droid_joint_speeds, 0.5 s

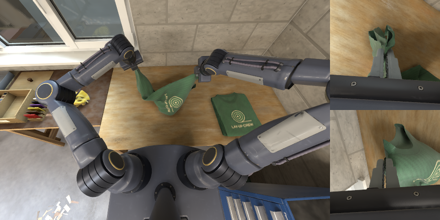R joints 32 19 48 113 -69 39 -35, 520 -205 1108, 59 0 -81, -81 -1 -59, 3. L joints 31 67 87 90 -101 88 77, 601 147 1091, 47 0 -88, 35 -92 19, 4. Torso joints 588. Base. Head -2 61. Camera 39 -3 1584, 48 -2 -88, -4 -100 0

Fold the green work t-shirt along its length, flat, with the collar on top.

[0.14, 0.04, 0.09, -0.31, 0.08, -0.02, -0.31, 1.00, 0.22, -0.14, 0.21, -0.04, -0.05, -0.09, 0.36, 1.00, 0.000, 0.000, 0.000, 0.000, 0.00, 0.00]
